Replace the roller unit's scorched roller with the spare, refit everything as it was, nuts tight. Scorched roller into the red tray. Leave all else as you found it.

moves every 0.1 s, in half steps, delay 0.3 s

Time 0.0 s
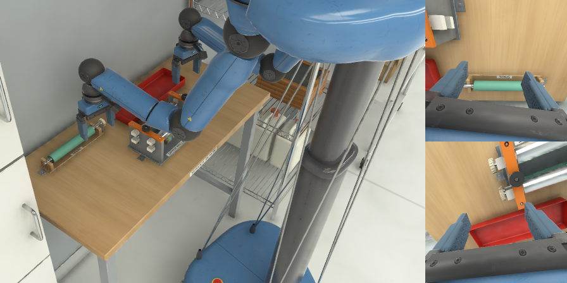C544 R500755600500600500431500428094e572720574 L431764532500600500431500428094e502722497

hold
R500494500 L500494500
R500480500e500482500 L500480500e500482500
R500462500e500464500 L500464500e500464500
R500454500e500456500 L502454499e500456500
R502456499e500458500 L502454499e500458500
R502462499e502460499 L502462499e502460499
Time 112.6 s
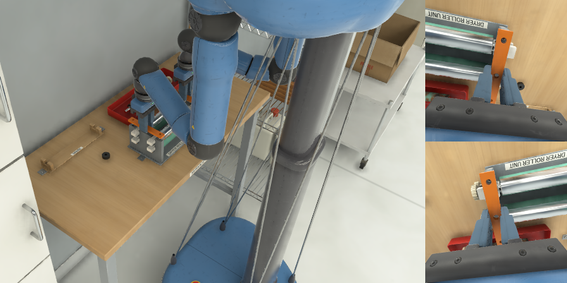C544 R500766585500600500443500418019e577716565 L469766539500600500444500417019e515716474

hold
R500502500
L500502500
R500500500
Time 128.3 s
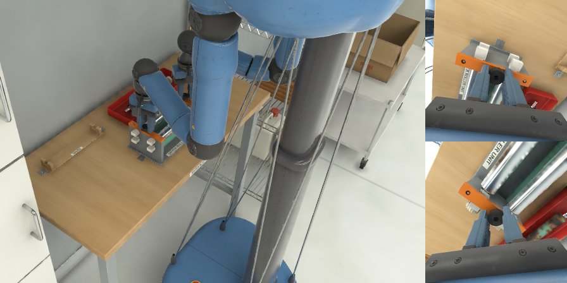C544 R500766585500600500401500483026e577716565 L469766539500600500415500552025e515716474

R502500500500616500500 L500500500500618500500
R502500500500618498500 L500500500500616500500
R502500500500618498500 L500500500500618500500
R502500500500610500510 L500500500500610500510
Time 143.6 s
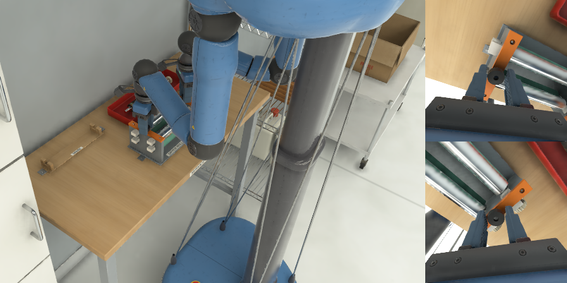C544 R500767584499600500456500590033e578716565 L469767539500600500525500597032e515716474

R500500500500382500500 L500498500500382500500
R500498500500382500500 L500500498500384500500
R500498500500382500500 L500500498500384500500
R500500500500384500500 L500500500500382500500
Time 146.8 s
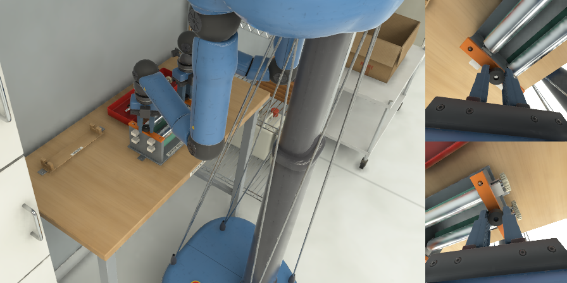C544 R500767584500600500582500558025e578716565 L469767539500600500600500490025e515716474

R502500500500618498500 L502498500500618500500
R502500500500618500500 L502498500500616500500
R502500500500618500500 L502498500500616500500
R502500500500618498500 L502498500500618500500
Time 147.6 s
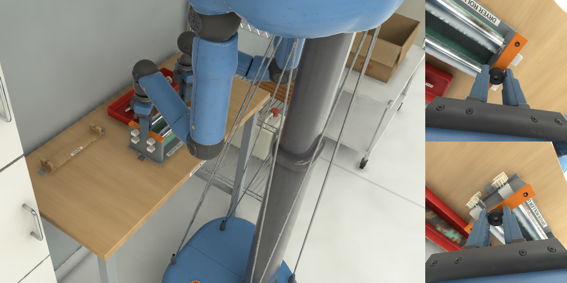C544 R500767584500600500538500408025e578716565 L469767539500600500469500405025e515716474

R502500500500618500500 L502500500500618500500
R502500500498618500500 L502500498500618500500
R502500500498618500500 L502500498500618500500
R502500500500618500500 L502500498500618500500
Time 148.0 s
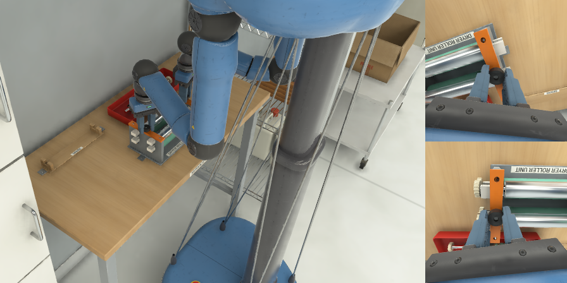C544 R500767584500600500452500413025e578716565 L469767539500600500406500465025e515716474

R502500500500618500500 L502500498500618500500
R502500500498618500500 L502500498500618500500
R502500500498620500500 L502500500500618500500
R502500500500620498500 L502500500500618500500
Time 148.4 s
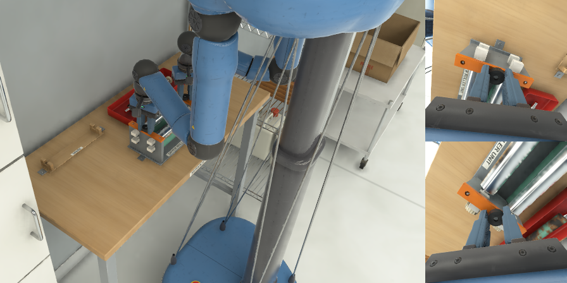C544 R500767584500600500402500483025e578716565 L469767539500600500414500551025e515716474

R502500500500620498500 L502500500500622500500
R502500500500620500500 L502500500500622500500
R502500500500620500500 L500498500500620500500
R502500500500612500500 L500498500500612500500
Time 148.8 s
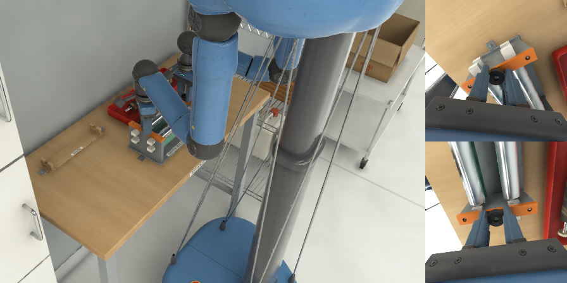C544 R500767584500600500418500557026e577716565 L469767539500600500474500597026e515716474

R500500498500572500500 L500500500500570500500
hold
L500500500500508500500
R500498500500504500500
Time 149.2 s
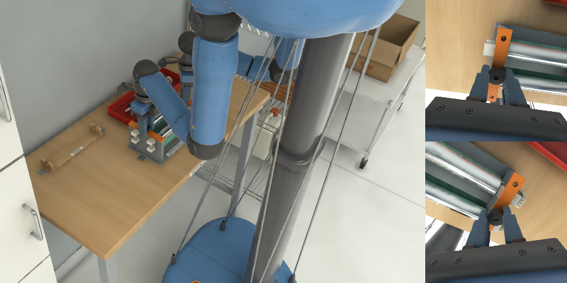C544 R501767584500600500497500600026e578716565 L469767539500600500562500578026e515716474

hold
hold
hold
hold
hold
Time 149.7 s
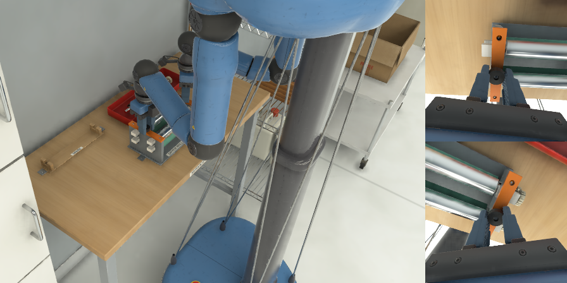C544 R500767584500600500501500600025e578716565 L469767539500600500566500575025e515716474

R500496500
hold
hold
R500496500500502500510 L500500500500502500510
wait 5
R500492500 L500490500
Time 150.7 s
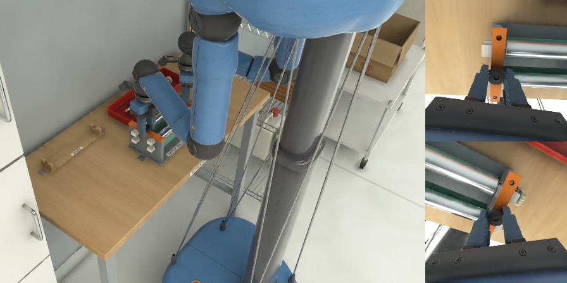C544 R500767584500600500501500600031e578716565 L469767539500600500567500574035e515716474

R500476500 L500474500
R502464502500492500525 L499462496500492500524
R510460506500478500500 L498460490500478500500
R518464515500458500500 L493466479500458500500
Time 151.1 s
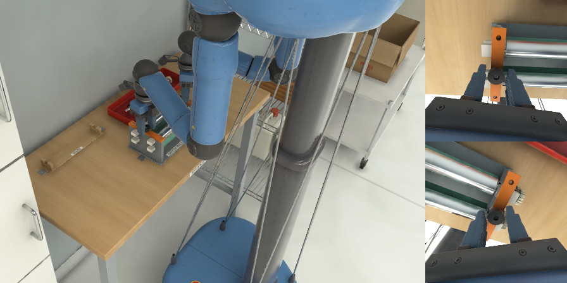C544 R500766584500600500502500600035e578716565 L469767539500600500567500574035e515716474

R527472521500436500500 L491472467500436500500
R532480526500422500500 L489478459500422500500
R535484527500418500500 L487484458500418500500
R533486528502418500500 L487486460500418500500
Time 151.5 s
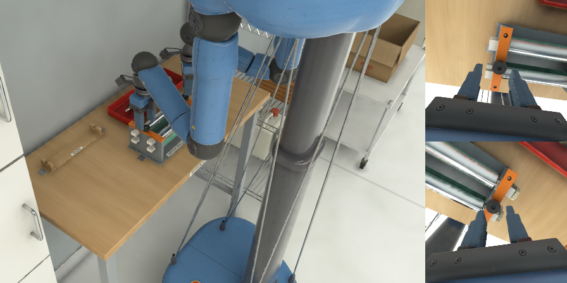C544 R502758586499600500485500599035e578716565 L468759537500600500553500585054e515716474

R533488528502418500500 L487488460498418500500
R528492523500430498500 L488492464498430500500
R520494516500450498500 L490494475500450500500
R512496510502470500500 L495496485500470500500
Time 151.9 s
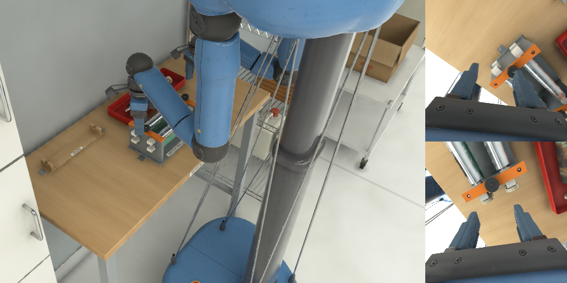C544 R510754592499600500431500572060e581716563 L466754528500600501495499600059e519716471

R505498505502486500500
hold
hold
hold
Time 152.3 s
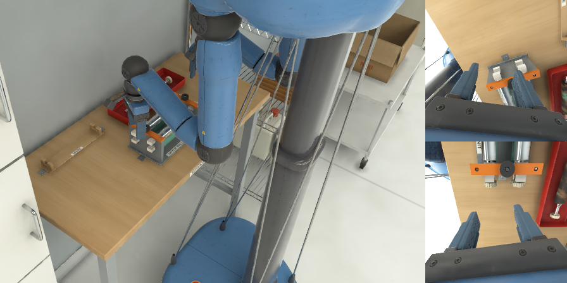C544 R514753596500600500408500540060e583716561 L464753522500600500456500590059e521716470

hold
R500500500
R500502500
hold
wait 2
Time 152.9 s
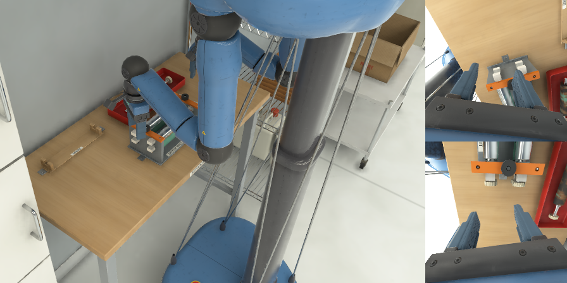C544 R514753596500600500407500538060e583716561 L464753522500600500455500589059e521716470

hold
hold
hold
hold
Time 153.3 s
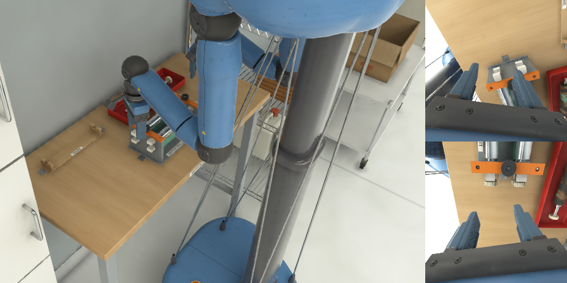C544 R514753596500600500407500538060e583716561 L464753522500600500455500589059e521716470

hold
hold
hold
hold
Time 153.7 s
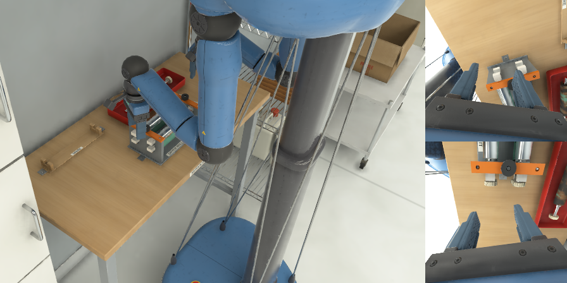C544 R514753596500600500407500538060e583716561 L464753522500600500455500589059e521716470

done
